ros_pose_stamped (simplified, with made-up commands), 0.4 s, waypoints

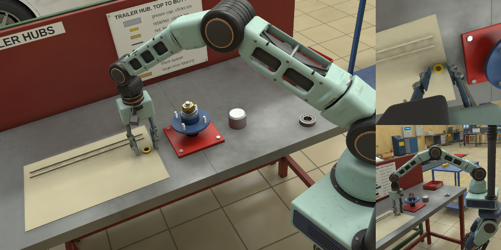R 605 256 877, 1 1 -100, -25 -97 -1, 50. Base. Camera -215 567 1619, 68 -39 -62, -59 -80 -13
pose: {position: {x: 0.6045, y: 0.2558, z: 0.8774}, orientation: {x: -0.992, y: 0.128, z: -0.004, w: 0.005}}
gripper: {position: 0.0498}
base: {forward: 0.0000, left: 0.0000, turn_left: 0.000}

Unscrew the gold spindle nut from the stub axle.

pose: {position: {x: 0.6042, y: 0.2550, z: 0.8912}, orientation: {x: -0.991, y: 0.130, z: -0.004, w: 0.005}}
gripper: {position: 0.0497}
